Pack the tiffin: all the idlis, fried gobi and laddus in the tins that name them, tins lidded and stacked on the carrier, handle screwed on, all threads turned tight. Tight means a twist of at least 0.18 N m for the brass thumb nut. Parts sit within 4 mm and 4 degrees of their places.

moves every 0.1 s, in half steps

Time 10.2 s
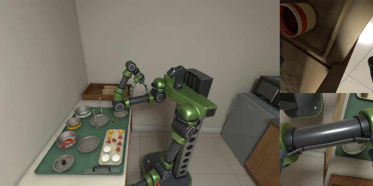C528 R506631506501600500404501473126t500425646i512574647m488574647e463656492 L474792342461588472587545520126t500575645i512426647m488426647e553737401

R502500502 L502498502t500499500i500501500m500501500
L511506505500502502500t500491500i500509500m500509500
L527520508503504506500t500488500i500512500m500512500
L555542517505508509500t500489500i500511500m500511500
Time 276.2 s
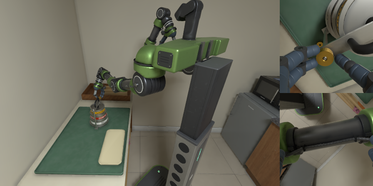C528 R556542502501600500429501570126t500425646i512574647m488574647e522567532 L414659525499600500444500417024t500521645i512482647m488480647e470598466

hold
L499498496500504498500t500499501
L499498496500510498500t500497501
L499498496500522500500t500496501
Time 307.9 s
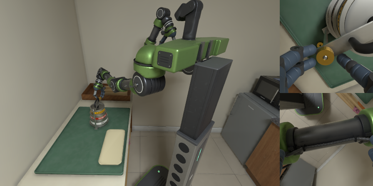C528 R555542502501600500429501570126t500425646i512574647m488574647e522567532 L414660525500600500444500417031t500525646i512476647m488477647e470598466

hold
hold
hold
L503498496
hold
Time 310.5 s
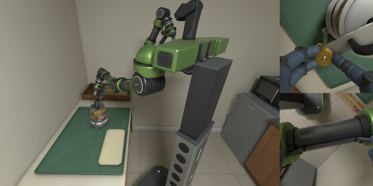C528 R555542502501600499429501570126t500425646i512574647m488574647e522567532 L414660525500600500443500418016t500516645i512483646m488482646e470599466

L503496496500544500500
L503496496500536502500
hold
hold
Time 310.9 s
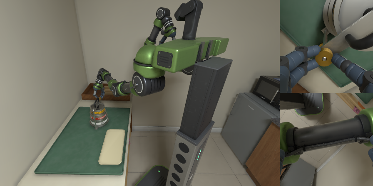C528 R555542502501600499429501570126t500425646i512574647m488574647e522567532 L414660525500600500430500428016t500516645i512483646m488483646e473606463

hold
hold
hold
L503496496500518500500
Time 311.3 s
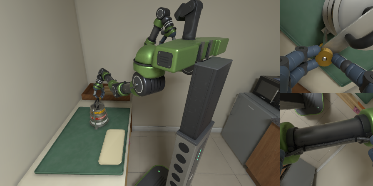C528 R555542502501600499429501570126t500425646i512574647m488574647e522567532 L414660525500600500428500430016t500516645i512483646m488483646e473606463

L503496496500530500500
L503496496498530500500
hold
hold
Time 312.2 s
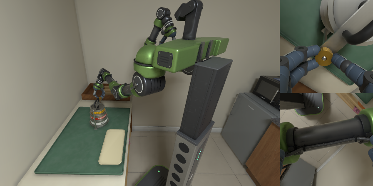C528 R556542502501600500429501570126t500425646i512574647m488574647e522567532 L414660525500600500419500441016t500515645i512482646m488483646e474610462

L499496496500516500500t500475487i500523490
L500496498500530500500
L500496498500530502500
hold
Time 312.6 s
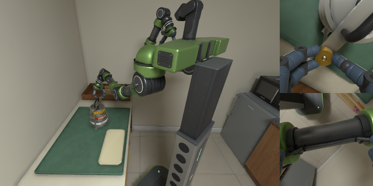C528 R556542502501600499429501570126t500425646i512574647m488574647e522567532 L414660525501600500414500449016t500516645i512482646m488483646e475612460

hold
hold
L501496496500504500500
hold
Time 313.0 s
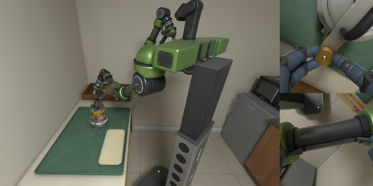C528 R555542502501600499429501570126t500425646i512574647m488574647e522567532 L414660525500600500412500452016t500516645i512482646m488483646e475613460

hold
hold
L500496498500516500500
L500496498500530500500
L500496498500530500500
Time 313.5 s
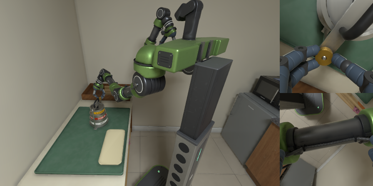C528 R555542502501600499429501570126t500425646i512574647m488574647e522567532 L414660525500600500410500457016t500516645i512482647m488483646e476614459

hold
L500496498500512502500
hold
hold
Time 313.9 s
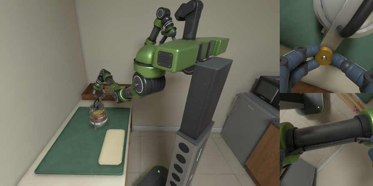C528 R555542502501600499429501570126t500425646i512574647m488574647e522567532 L414660525500600500406500465016t500516645i512481647m488483646e476615458

hold
L500496498500518500500
L500496498500530500500
L500496498500532500500
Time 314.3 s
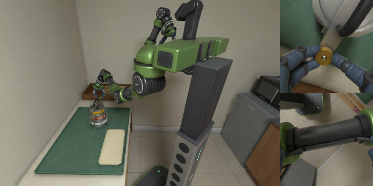C528 R555542502501600499429501570126t500425646i512574647m488574647e522567532 L414660525500600500405500468016t500516645i512481647m488484646e476616458

Lt500476488i500525489
hold
Li500527488m500518491
hold
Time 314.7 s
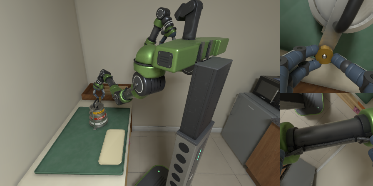C528 R555542503501600499429501570126t500425646i512574647m488574647e522567532 L414660525500600500402500479015t500515644i512480647m488486646e477618457

hold
Lt500487495i500514495m500509496
Lt500499500i500501500m500500501
Lt500502500i500499500m500499500
Lt500503500i500498500m500498500
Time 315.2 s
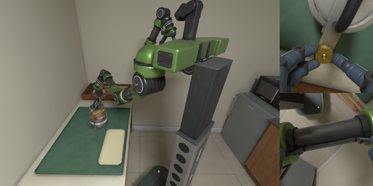C528 R555542502501600500429501570126t500425646i512574647m488574647e522567532 L414659525500600500402500479020t500518645i512478647m488484647e477618456

Lt500503499i500497499m500497499
L501494496t500508500i500493499m500491499
L501478496t500510501i500492500m500488500
L501456492i500496500
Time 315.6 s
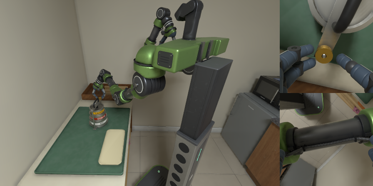C528 R555542502501600500429501570126t500425646i512574647m488574647e522567532 L414658525500600500402500479036t500526645i512472647m488475646e477618456

L497432474502496500500m500495500
L489416451500492500500m500499500
L479414418500486500500t500501500
L472422393500482500500
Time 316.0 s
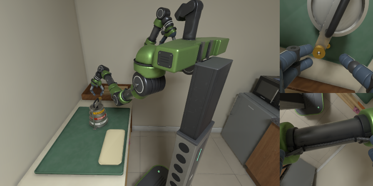C528 R555542502501600499429501570126t500425646i512574647m488574647e522567532 L412648520500600500403500476040t500528646i512471647m488472646e476619455

L465438374500478498500
L462454366500478498500
L462472364500478498500
L465488372498478500500
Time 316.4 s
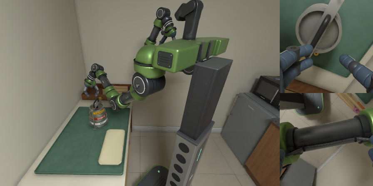C528 R555542502501600499429501570126t500425646i512574647m488574647e522567532 L406640498500600501407501464040t500529646i512471647m488472646e472624447

L472500393498482500500
L479504420498486500500
L489504449
hold
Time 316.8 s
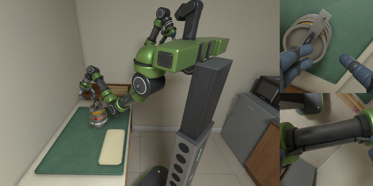C528 R555542502501600500429501570126t500425646i512574647m488574647e522567532 L402640486500600500409500458040t500529646i512471647m488472646e471628440

hold
hold
L502498498
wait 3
L502498500
L500498502
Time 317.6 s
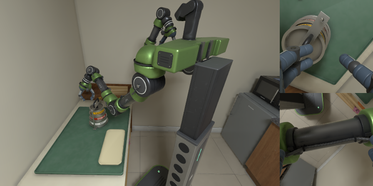C528 R555542502501600500429501570126t500425646i512574647m488574647e522567532 L402640486500600500409500458040t500529646i512471647m488472646e471628440

hold
hold
hold
hold
hold
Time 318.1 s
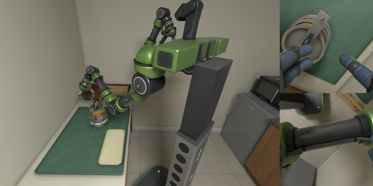C528 R555542502501600500429501570126t500425646i512574647m488574647e522567532 L402640486500600500409500458040t500529646i512471647m488472646e470628440

B502498493
B506496479
B512492463
B516489450
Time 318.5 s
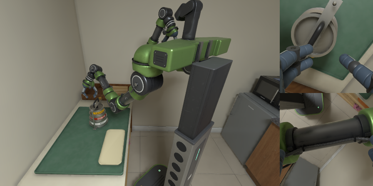C528 R560542505501600500434500575126t500425646i512574647m488574647e527567537 L406640500500600500407500464040t500529646i512471647m488472646e471628448

B519486439
B522484430
B523483425
B524482423
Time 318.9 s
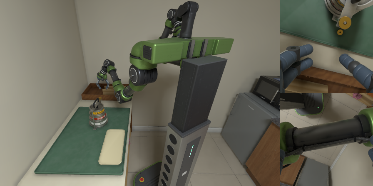C528 R577542518501600499450501587126t500425646i512574647m488574647e549567553 L424641544500600500401500483040t500529646i512471647m488472646e477628477

B522483424
B521484429
B519486437
B516488448
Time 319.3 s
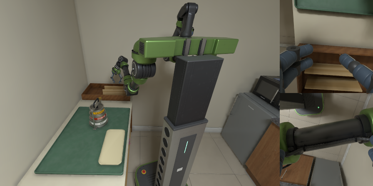C528 R595542525500600499468501595126t500425646i512574647m488574647e576567566 L450640580500600500400500503040t500529646i512471647m488472646e490628505

B512492461
B507495476
hold
hold
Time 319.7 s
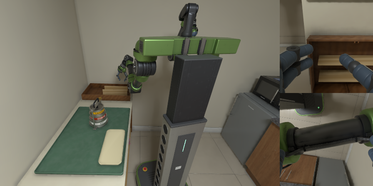C528 R601542527500600499474501596126t500425646i512574647m488574647e587567569 L460640590500600500400500509040t500529646i512471647m488472646e496628515

hold
hold
hold
hold
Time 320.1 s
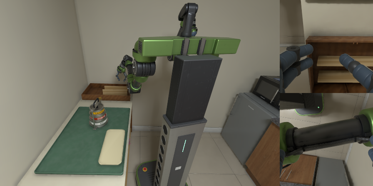C528 R600542526500600499474501596126t500425646i512574647m488574647e586567569 L459640589500600500400500509040t500529646i512471647m488472646e496628515

hold
hold
hold
hold
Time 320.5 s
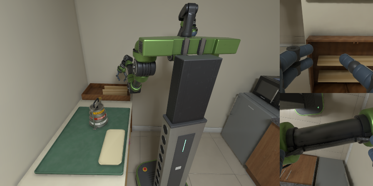C528 R600542526500600499474501596126t500425646i512574647m488574647e586567569 L459640589500600500400500509040t500529646i512471647m488472646e496628515

hold
hold
hold
hold
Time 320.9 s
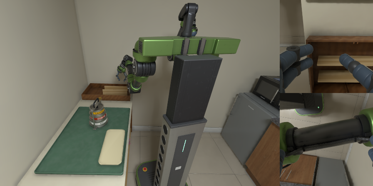C528 R600542526500600499474501596126t500425646i512574647m488574647e586567569 L459640589500600500400500509040t500529646i512471647m488472646e496628515

L490510487500490500500
L476524473500480500500
L455546453500464500500
L437562440500452500500
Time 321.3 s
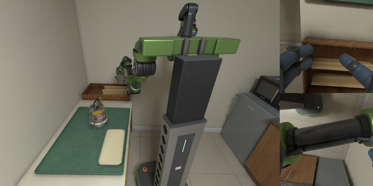C528 R600542526500600499474501596126t500425646i512574647m488574647e586567569 L455644585500600500400500498040t500529646i512471647m488472646e495629513

L426574427500442500500
L417580422500436500500
L416584418500432500500
L414586417500432502500
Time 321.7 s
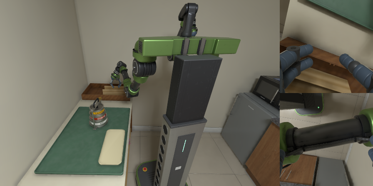C528 R600542526500600499474501596126t500425646i512574647m488574647e586567569 L443657574501600500406501465040t500529646i512471647m488472646e490633507

L414586417500432502500
L416586414498432502500
L414586417500430500500
L416586416500430500500
